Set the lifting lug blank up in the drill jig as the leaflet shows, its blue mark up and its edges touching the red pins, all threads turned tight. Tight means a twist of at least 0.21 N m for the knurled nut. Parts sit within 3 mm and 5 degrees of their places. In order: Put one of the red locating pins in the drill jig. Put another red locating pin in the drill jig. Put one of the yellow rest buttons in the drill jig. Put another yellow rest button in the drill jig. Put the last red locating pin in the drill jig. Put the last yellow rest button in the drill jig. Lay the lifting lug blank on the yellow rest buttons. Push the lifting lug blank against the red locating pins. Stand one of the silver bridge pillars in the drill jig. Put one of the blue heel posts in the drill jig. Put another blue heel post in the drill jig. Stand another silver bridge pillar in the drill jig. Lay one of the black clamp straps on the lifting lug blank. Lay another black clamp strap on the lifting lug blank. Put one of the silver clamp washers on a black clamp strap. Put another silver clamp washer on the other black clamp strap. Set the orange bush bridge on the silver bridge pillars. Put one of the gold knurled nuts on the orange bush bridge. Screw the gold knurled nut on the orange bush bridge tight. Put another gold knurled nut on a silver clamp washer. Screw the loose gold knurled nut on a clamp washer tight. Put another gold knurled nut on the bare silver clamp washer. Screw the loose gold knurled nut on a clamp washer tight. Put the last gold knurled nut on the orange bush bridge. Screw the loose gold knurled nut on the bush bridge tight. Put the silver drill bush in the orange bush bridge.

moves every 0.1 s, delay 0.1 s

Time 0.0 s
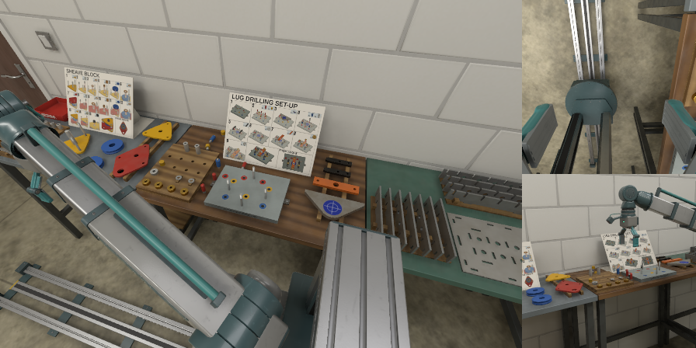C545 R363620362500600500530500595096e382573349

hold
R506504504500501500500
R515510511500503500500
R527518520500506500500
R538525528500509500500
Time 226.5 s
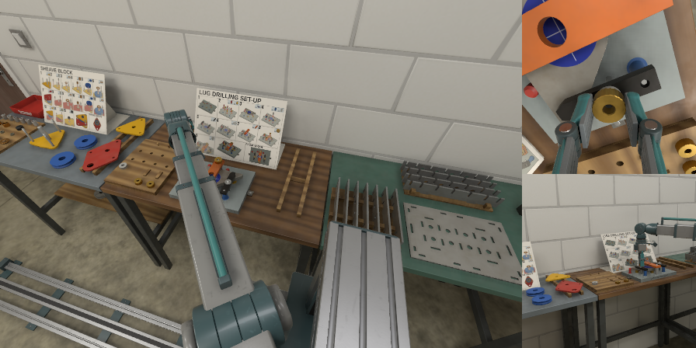C546 R429673421500600499430500428030e438618398

hold
hold
hold
R500500500500477500510
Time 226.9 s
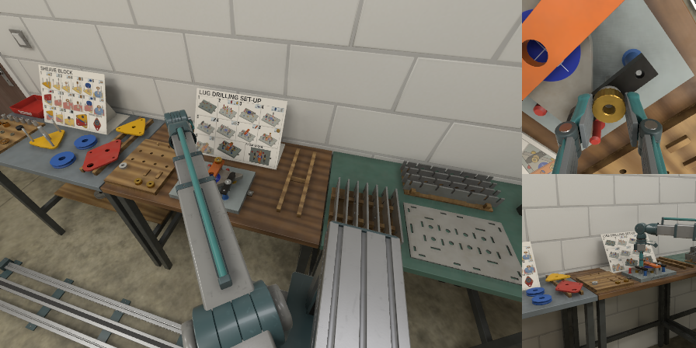C546 R429673421500600500417500444030e438618398

R500500500500454500506
R500500500500437500500
R500500500500432500500
R500500500500431500500
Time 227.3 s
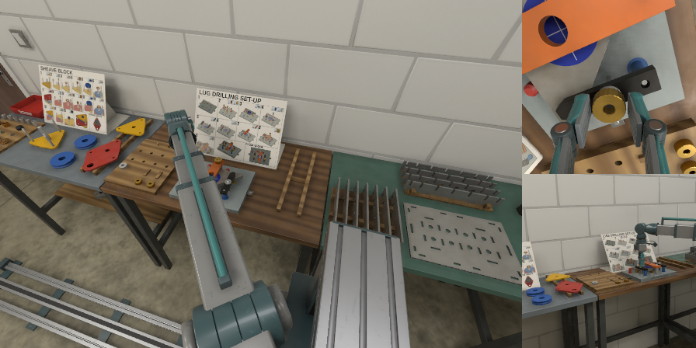C546 R429673421500600500447500415036e438618398

R500500500500430500500
R500500500500430500500
R500500500500430500500
R500500500500431500500
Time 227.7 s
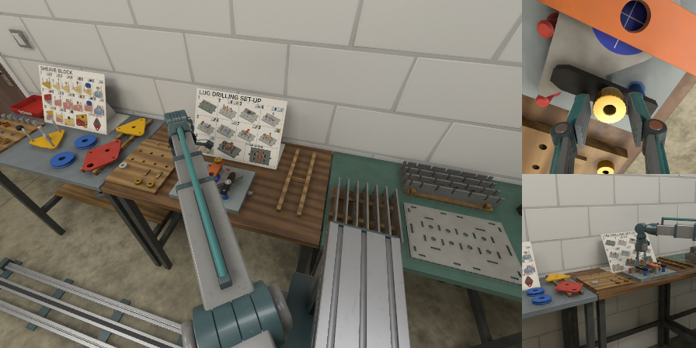C546 R429673421500600500527500404036e438618398

R500500500500431500500
R500500500500430500500
R500500500499430500500
R500500500499430500500
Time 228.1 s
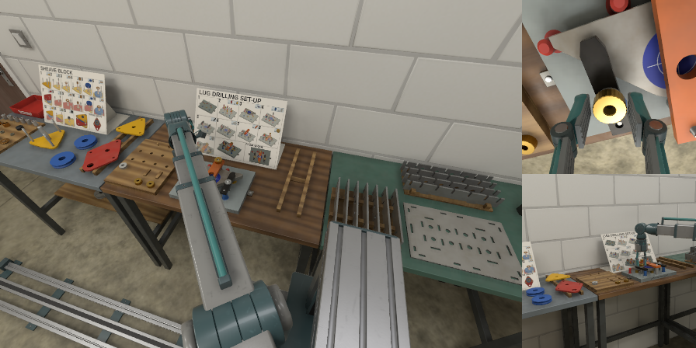C546 R429673421500600500590500456036e438618398

R500500500500431500500
R500500500500431500500
R500500500500430500500
R500500500500430500500
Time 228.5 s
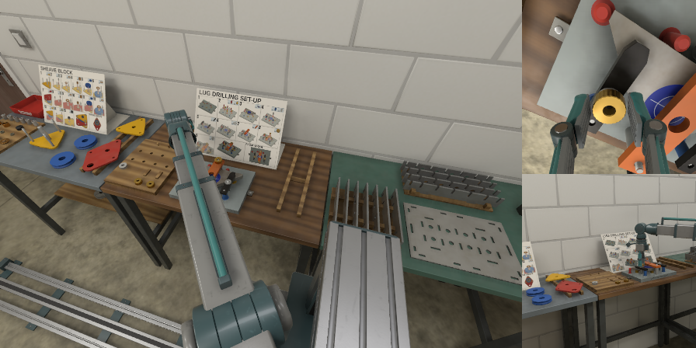C546 R429673421500600500589500546036e438618398

R500500500500430500500
R500500500500431500500
R500500500500431500500
R500500500500430500500
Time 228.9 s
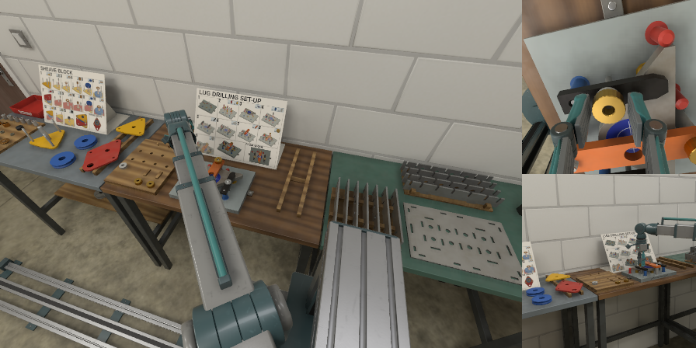C546 R429673421500600500535500594036e438618398

R500500500500430500500
R500500500499430500500
R500500500499430500500
R500500500500430500500
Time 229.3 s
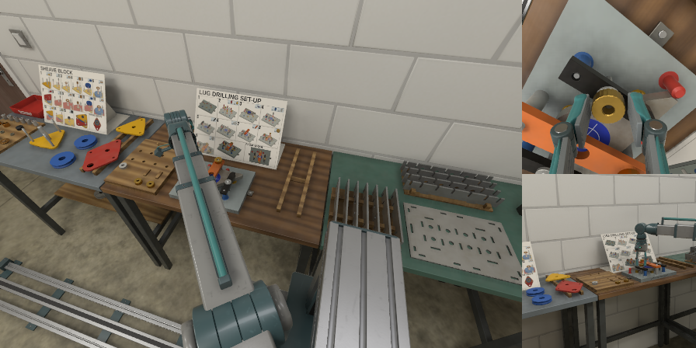C546 R429673421500600500454500589036e438618398

R500500500500431500500
R500500500500431500500
R500500500500438500487
R500500500500475500500
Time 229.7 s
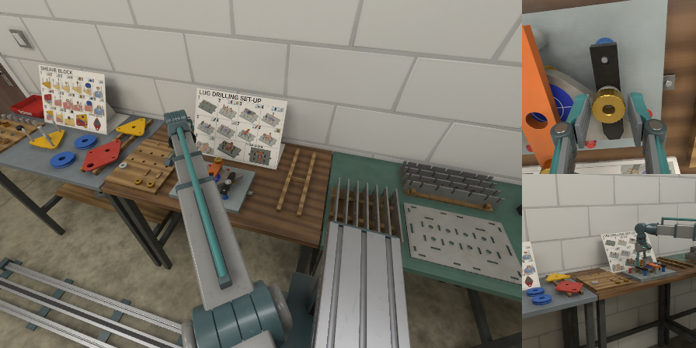C546 R429673421501600500401501516036e438618398

R500500500500518500500
R500500500500550500500
R500500500500562500500
R500500500500564500500
